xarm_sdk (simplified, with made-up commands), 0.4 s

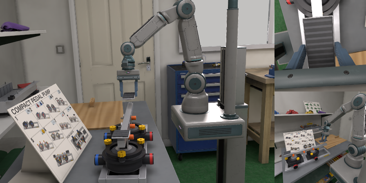R 422 106 1071, 3 26 -97, 99 -11 0, 59. Base. Camera 465 1494 1399, -6 -97 -22, -100 7 -4
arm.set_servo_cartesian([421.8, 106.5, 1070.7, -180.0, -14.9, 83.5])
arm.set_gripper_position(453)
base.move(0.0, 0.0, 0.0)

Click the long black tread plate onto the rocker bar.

arm.set_servo_cartesian([418.1, 86.3, 1051.1, -180.0, -14.9, 83.5])
arm.set_gripper_position(376)
